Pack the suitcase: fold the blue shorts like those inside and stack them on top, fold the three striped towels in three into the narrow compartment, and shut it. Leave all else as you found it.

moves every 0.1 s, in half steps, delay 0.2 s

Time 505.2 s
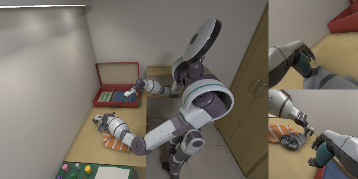C534 R474717503483598496405482475044t521525653i530590654m506590654e605719540 L393759471473595513586530459038t521471653i530413655m506413654e504697366

L498504500
hold
L498502500t500499500i500502500m500501500
L498496500
L500490500t500494499i500504499m500502499
L500484500498498500500t500498500i500501500m500501500e491490494
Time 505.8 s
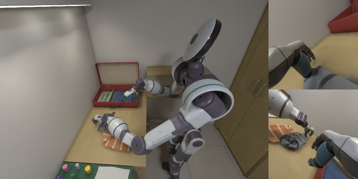C534 R473717503483598496405482475044t521525653i530590654m506590654e605719540 L393759471473595513586530459037t521471653i530414655m506414654e503697366

L500482498499496496500t500497500i500503500m500501500e488486497
L500486492497488487500t500501501i500499501m500500501
L504496482496480481500i500499500
L507500477494478480500
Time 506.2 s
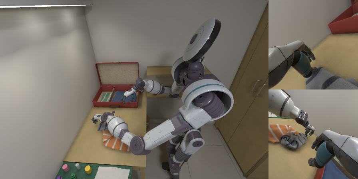C534 R473717503483598496405482475044t521525653i530590654m506590654e605719540 L393756471473596512587529461032t521468653i530416654m506415654e502696365

L509504471494480482500
L508502473494480482500
R500500500 L508504473494478480500
L504506480494478480500
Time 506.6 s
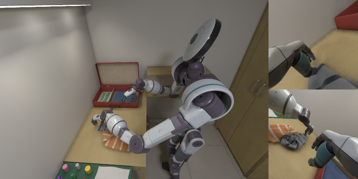C534 R473717503483598496405482475044t521525653i530590654m506590654e605719540 L395756465487599505596514475033t521469653i530415654m506415655e501695367

L503512486494480482500
L501520494494488488500
L500524498
L500520500
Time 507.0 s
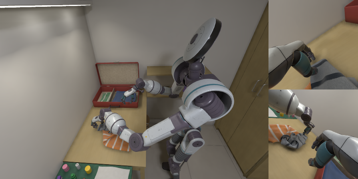C534 R473717503483598496405482475044t521525653i530590654m506590654e605719540 L396758461500600501600500490033t521469654i530415654m506415655e500693372

L498512498500500500500
L500506500
hold
hold
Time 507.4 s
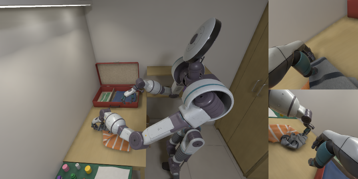C534 R473717503483598496405482475044t521525653i530590654m506590654e605719540 L396761461501600500600499491033t521469654i530415654m506415655e500694374

Lt500501500
hold
Lt500498500i500501500m500502500
L502502498t500495500i500505500m500506500
L504502499
L504502499t500495500i500505500m500506500
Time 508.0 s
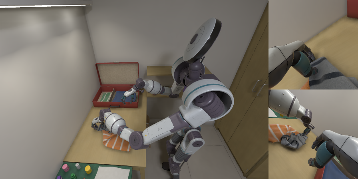C534 R473718503483598496405482475044t521525653i530590654m506590654e605719540 L397761461501600500600499491030t521467653i530416655m506417655e501694373

L504502499t500495500i500505500m500506500
L504504499t500495500i500505500m500506500
L504504499500500502500t500495500i500505500m500506500
L504504499t500494500i500505500m500506500
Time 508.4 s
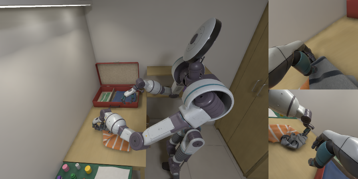C534 R473717503483598496405482475044t521525653i530590654m506590654e605719540 L398761461501600500600499491018t521462654i530423655m506425655e501695373

L504504499t500494500i500505500m500506500
L504504499500500502500t500494500i500505500m500506500
L504504499t500493499i500505500m500506499
Lt500493499i500505500m500506499
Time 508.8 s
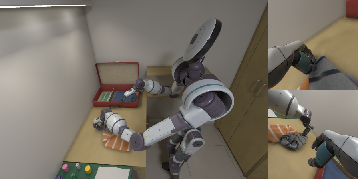C534 R474717503483598496405482475044t521525653i530590654m506590654e605719540 L399761461501600500600499491008t521458654i530428655m506431655e502695372

L502504498500500502500t500493499i500506499m500506499
Lt500498500i500506500
Lt500499499i500507499
Lt500491497
